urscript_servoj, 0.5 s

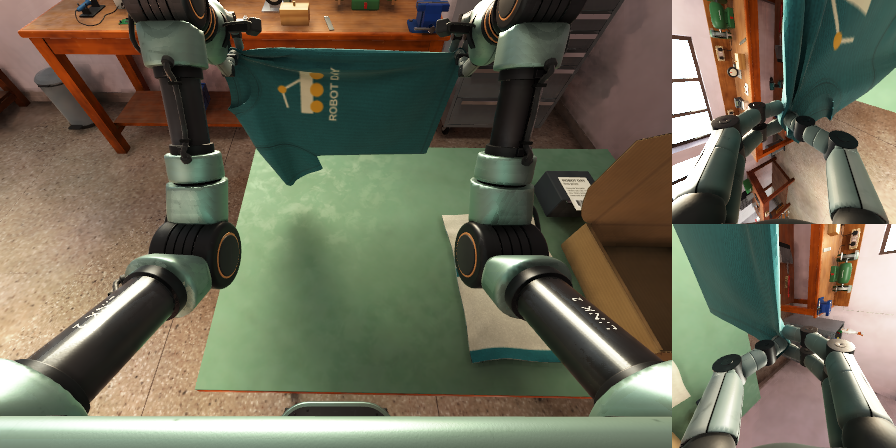R joints 52 -1 96 -1 -96 0, 722 -233 402, 79 0 -62, 62 0 79, 0, tips 0 -5 142, 12 6 144, -12 6 145. L joints 52 -7 95 -7 -95 -1, 725 196 402, 79 0 -62, -62 0 -79, 0, tips 0 7 142, 12 -9 145, -12 -8 145. Torso joints 703. Base. Head 0 54. Camera 128 0 675, 58 0 -81, 0 -100 0
servoj([0.9012, -0.0171, 1.6811, -0.0214, -1.6718, -0.0018]) # right
rq_move(255) # right
set_thumb([0.000, -0.005, 0.142]) # right
set_index([0.012, 0.006, 0.144]) # right
set_middle([-0.012, 0.006, 0.145]) # right
servoj([0.9072, -0.1283, 1.6578, -0.1262, -1.6540, -0.0104]) # left
rq_move(255) # left
set_thumb([0.000, 0.007, 0.142]) # left
set_index([0.012, -0.009, 0.145]) # left
set_middle([-0.012, -0.008, 0.145]) # left
set_torso([0.703])
set_base([0.000, 0.000, 0.0000])
set_head([0.0010, 0.9487])

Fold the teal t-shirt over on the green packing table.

servoj([0.7887, -0.0196, 1.8048, -0.0234, -1.7085, -0.0042]) # right
set_thumb([0.000, 0.017, 0.128]) # right
set_index([0.012, -0.012, 0.135]) # right
set_middle([-0.012, -0.013, 0.134]) # right
servoj([0.7880, -0.1469, 1.7903, -0.1438, -1.6863, -0.0307]) # left
set_thumb([0.000, -0.015, 0.128]) # left
set_index([0.012, 0.012, 0.135]) # left
set_middle([-0.012, 0.012, 0.135]) # left
set_base([0.000, 0.000, 0.0001])
